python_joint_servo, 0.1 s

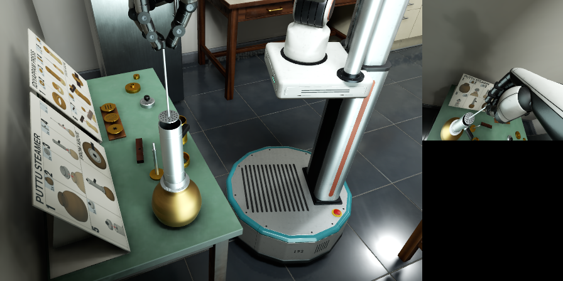R joints -60 29 53 -63 92 34, 518 550 1320, 8 0 -100, 100 0 8, 2, tips 21 52 177, 33 76 178, 9 75 178, -14 60 80, -31 59 72. Torso joints 591. Base. Camera 457 1158 1598, -4 -75 -66, -100 4 1
arm.servo_j([-1.047, 0.507, 0.916, -1.108, 1.608, 0.593])
arm.gripper.move(0.002)
arm.move_thumb(0.021, 0.052, 0.177)
arm.move_index(0.033, 0.076, 0.178)
arm.move_middle(0.009, 0.075, 0.178)
arm.move_ring(-0.014, 0.060, 0.080)
arm.move_little(-0.031, 0.059, 0.072)
torso.move(0.591)
base.move(0.000, 0.000, 0.000)

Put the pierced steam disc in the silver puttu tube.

arm.servo_j([-1.049, 0.503, 0.932, -1.105, 1.596, 0.607])
arm.gripper.move(0.000)
arm.move_thumb(0.022, 0.063, 0.174)
arm.move_index(0.032, 0.070, 0.176)
arm.move_middle(0.008, 0.070, 0.175)
arm.move_ring(-0.014, 0.061, 0.080)
arm.move_little(-0.030, 0.059, 0.073)
